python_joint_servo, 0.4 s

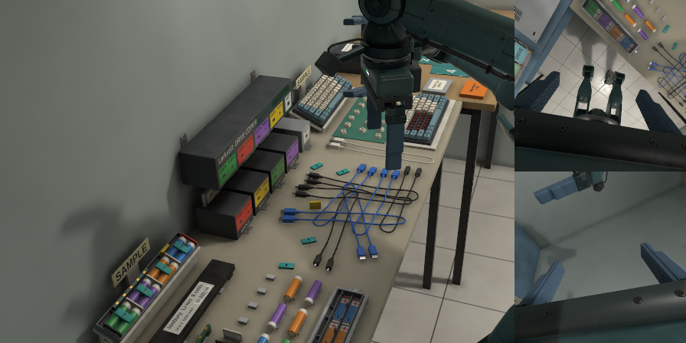R joints 108 69 -81 127 29 -12 -3, 459 -118 506, 64 73 24, -5 -27 96, 110. L joints 148 10 -126 59 -32 105 -142, 455 102 466, 0 0 -100, 0 -100 0, 110. Torso joints 328. Base. Camera 650 893 915, -1 -85 -52, -100 6 -7
right.servo_j([1.884, 1.207, -1.421, 2.214, 0.498, -0.213, -0.047])
right.gripper.move(0.110)
left.servo_j([2.584, 0.181, -2.200, 1.036, -0.566, 1.836, -2.479])
left.gripper.move(0.110)
torso.move(0.328)
base.move(0.000, 0.000, 0.000)

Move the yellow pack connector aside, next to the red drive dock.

right.servo_j([1.688, 1.312, -1.295, 2.291, 0.842, -0.731, 0.414])
left.servo_j([2.584, 0.180, -2.200, 1.034, -0.566, 1.838, -2.480])
